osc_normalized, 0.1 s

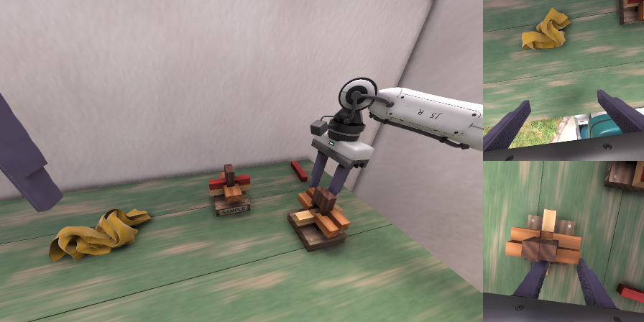R 442 -328 101, 0 6 -100, 100 0 0, 53. L 340 220 283, 0 0 -100, 0 -100 0, 128. Base. Camera 158 -23 402, 84 -22 -49, -25 -97 0

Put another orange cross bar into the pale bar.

[0.001, 0.001, -0.013, 0.000, 0.000, 0.000, 0.33, 0.000, 0.000, 0.000, 0.000, 0.000, 0.000, -1.00, 0.000, 0.000, 0.000]
